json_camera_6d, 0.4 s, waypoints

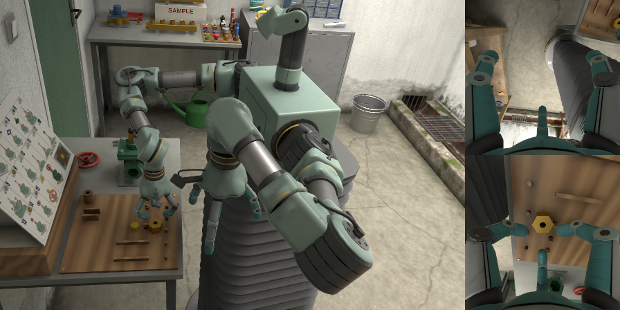R -238 179 1275, -8 81 58, -97 -21 15, 50, tips 0 -33 133, 29 16 134, -28 16 134. L -26 133 857, -9 81 57, -73 -45 52, 142, tips 0 82 147, 71 -41 147, -71 -41 147. Base. Camera 967, 9 -81 -57
{"right": {"position": [-0.238, 0.179, 1.275], "rotation": [-0.245, 0.543, -0.803, -0.966, -0.209, 0.154], "gripper": 0.050, "thumb": [0.000, -0.033, 0.133], "index": [0.029, 0.016, 0.134], "middle": [-0.028, 0.016, 0.134]}, "left": {"position": [-0.026, 0.133, 0.857], "rotation": [-0.681, 0.372, -0.630, -0.727, -0.445, 0.523], "gripper": 0.142, "thumb": [0.000, 0.082, 0.147], "index": [0.071, -0.041, 0.147], "middle": [-0.071, -0.041, 0.147]}, "base": [0.000, 0.000, 0.000]}

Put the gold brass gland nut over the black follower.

{"right": {"position": [-0.239, 0.186, 1.278], "rotation": [-0.237, 0.542, -0.806, -0.967, -0.206, 0.146], "gripper": 0.050, "thumb": [0.000, -0.033, 0.133], "index": [0.029, 0.017, 0.134], "middle": [-0.028, 0.016, 0.134]}, "left": {"position": [-0.026, 0.132, 0.858], "rotation": [-0.681, 0.372, -0.630, -0.727, -0.445, 0.523], "gripper": 0.142, "thumb": [0.000, 0.082, 0.147], "index": [0.071, -0.041, 0.147], "middle": [-0.071, -0.041, 0.147]}, "base": [0.000, 0.000, 0.000]}
